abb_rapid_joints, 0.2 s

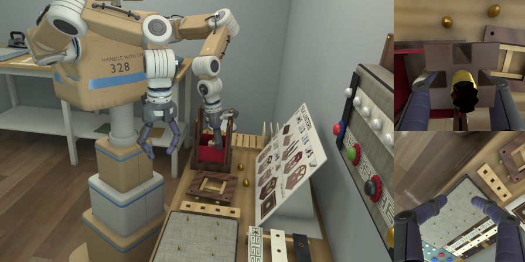R joints 120 13 -131 72 -67 38 73, 481 -238 251, -1 0 -100, 29 96 0, 36, tips 0 -26 146, 0 26 146. L joints 105 -1 -128 92 -56 2 -55, 424 121 102, 20 9 -98, 54 -84 4, 0, tips 0 7 145, 0 -8 146. Torso joints 597. Base. Camera 1013 -745 668, -57 70 -43, 77 64 3
T_ROB_R: MoveAbsJ [120.4,13.1,-131.2,72.2,-66.7,37.9,72.9], vmax, fine, tool0;
T_ROB_R: g_MoveTo 35.7;
T_ROB_R: Set_thumb [0.0,-26.5,145.8];
T_ROB_R: Set_index [0.0,25.8,146.0];
T_ROB_L: MoveAbsJ [104.8,-1.0,-128.3,92.2,-56.5,1.5,-54.9], vmax, fine, tool0;
T_ROB_L: g_MoveTo 0.0;
T_ROB_L: Set_thumb [0.0,6.7,145.3];
T_ROB_L: Set_index [0.0,-8.3,146.3];
Set_torso [597.1];
Set_base [0.0,0.0,0.0];

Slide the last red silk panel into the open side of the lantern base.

T_ROB_R: MoveAbsJ [120.4,13.1,-131.2,72.3,-66.7,37.8,72.9], vmax, fine, tool0;
T_ROB_R: g_MoveTo 35.8;
T_ROB_R: Set_thumb [0.0,-27.1,145.8];
T_ROB_R: Set_index [0.0,25.9,146.0];
T_ROB_L: MoveAbsJ [103.3,-0.8,-128.0,91.8,-56.7,0.0,-55.4], vmax, fine, tool0;
T_ROB_L: g_MoveTo 0.5;
T_ROB_L: Set_thumb [0.0,5.7,144.8];
T_ROB_L: Set_index [0.0,-6.3,145.3];
